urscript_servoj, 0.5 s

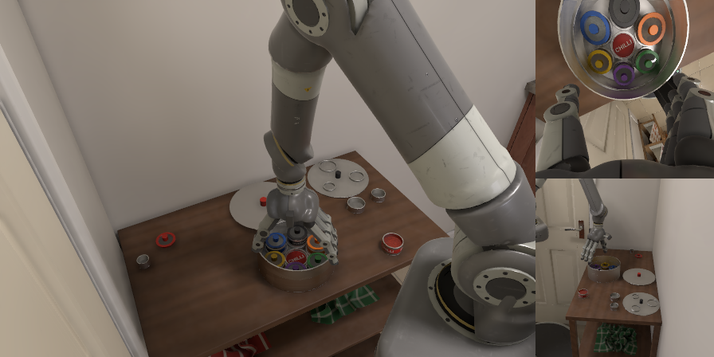R joints -9 34 -29 129 27 34 98, 428 -111 129, -7 3 -100, -91 -41 5, 152, tips 0 -91 177, 30 89 179, 0 89 179, -30 90 179. Torso joints 919. Base. Camera 125 445 870, 42 -64 -64, -85 -52 -4
servoj([-0.1587, 0.5928, -0.5092, 2.2542, 0.4674, 0.5967, 1.7127])
rq_move(0)
set_thumb([0.000, -0.091, 0.177])
set_index([0.030, 0.089, 0.179])
set_middle([0.000, 0.089, 0.179])
set_ring([-0.030, 0.090, 0.179])
set_torso([0.919])
set_base([0.000, 0.000, 0.0000])

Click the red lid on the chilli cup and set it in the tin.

servoj([-0.2015, 0.6566, -0.5055, 2.0782, 0.3846, 0.7139, 1.8205])
rq_move(57)
set_thumb([0.000, -0.074, 0.176])
set_index([0.030, 0.066, 0.178])
set_middle([0.000, 0.066, 0.179])
set_ring([-0.030, 0.066, 0.179])
set_base([0.000, 0.000, 0.0002])
